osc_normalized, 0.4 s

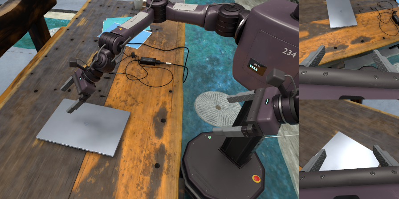R 679 -448 132, 76 -20 -62, -21 -98 6, 110. L 405 35 317, 27 -71 -66, -92 -39 4, 110. Camera 772 177 728, -43 -53 -73, -79 61 2

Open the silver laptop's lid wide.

[0.490, -0.022, -0.257, 0.047, -0.015, -0.099, -1.00, 0.000, 0.000, 0.000, 0.000, 0.000, 0.000, -1.00]
